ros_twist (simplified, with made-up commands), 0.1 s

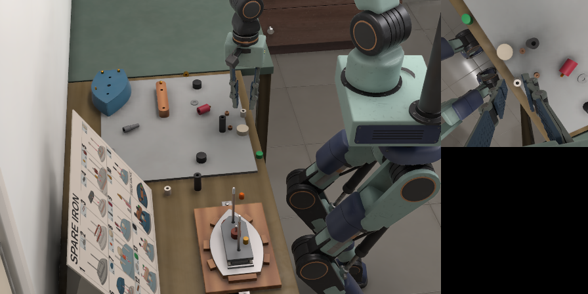R 340 -43 851, -1 4 -100, 99 -17 -1, 30. Base. Camera 419 1419 1988, -1 -75 -66, -100 1 1

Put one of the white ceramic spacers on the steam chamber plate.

twist: {linear: {x: -0.004, y: -0.013, z: 0.000}, angular: {x: -0.06, y: 0.03, z: 0.04}}
gripper: {position: 0.030}
cmd_vel: {linear: {x: 0.000, y: 0.000}, angular: {z: 0.00}}
